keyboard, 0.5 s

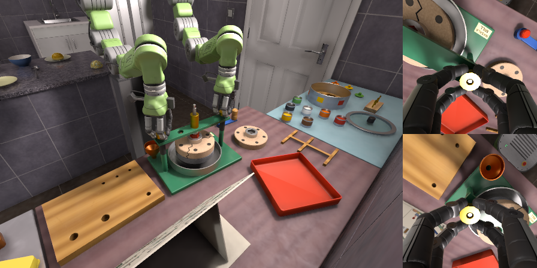R -128 401 541, -1 100 1, 19 0 98, 6, tips 19 -11 146, 18 12 146, -18 10 145, -18 -10 145. L 89 402 688, 0 100 0, 46 0 89, 7, tips 18 12 145, 18 -10 145, -18 -11 145, -18 11 145. Base. Camera 590, 1 59 80, 100 -1 0

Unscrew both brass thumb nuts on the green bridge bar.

R> w1 q59 x6 L> a1 q59 x7
